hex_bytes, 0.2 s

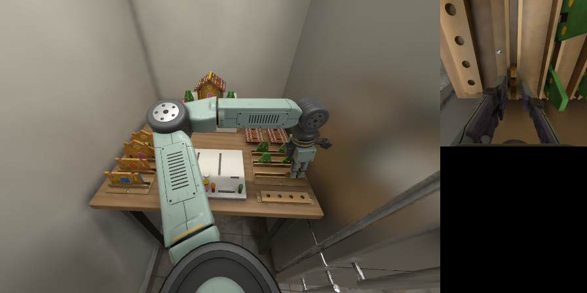R 284 443 344, 19 98 0, 5 0 100, 24. Base. Head 0 43. Camera 503, 0 68 73, 100 0 0

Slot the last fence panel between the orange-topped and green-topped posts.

819804847800800800EF0800800800800800
